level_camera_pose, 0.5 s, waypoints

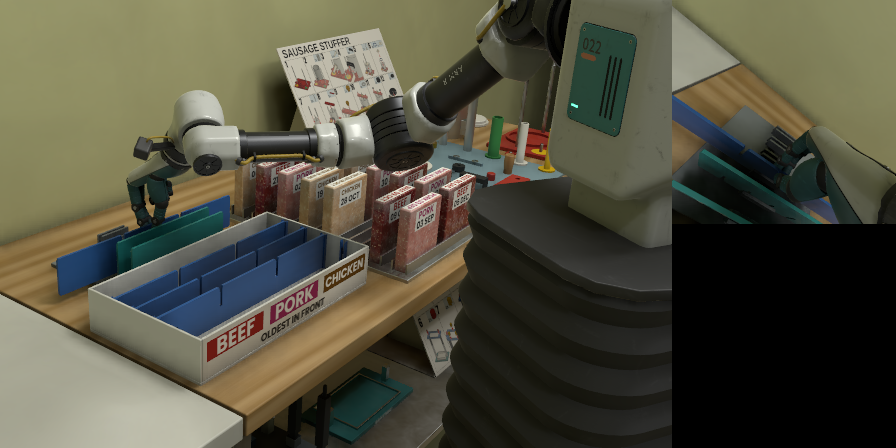R -275 569 1303, 5 100 -3, -82 5 57, 0, tips 14 39 124, 23 52 126, 6 52 125, -10 40 59, -21 40 54. Base. Camera 638, 2 39 92, 100 -6 0
R431642576505600497418505557000t500500500i500500500m500500500r500500500l500500500 B500500500

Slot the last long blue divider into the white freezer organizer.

R432636576493600505418492557000t503524489i497486494m499489494r500501499l500502497
